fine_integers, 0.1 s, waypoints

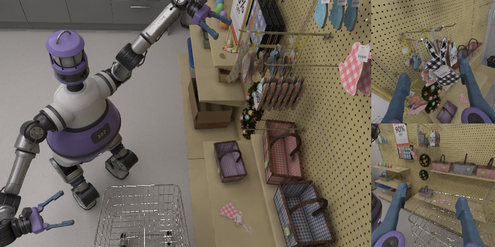R 475 -388 1167, 34 94 -8, 91 -35 -23, 100. L 481 475 1508, 97 14 -20, 14 -99 0, 100. Camera 1007 -469 2306, -33 48 -81, 76 65 8
47455,-38775,116744,-15957,-8623,-12570,10000,48057,47475,150822,-23655,-1707,-19218,10000

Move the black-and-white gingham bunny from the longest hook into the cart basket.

47444,-38763,116774,-15954,-8628,-12569,10000,49170,46632,151516,-23281,-1379,-19941,10000
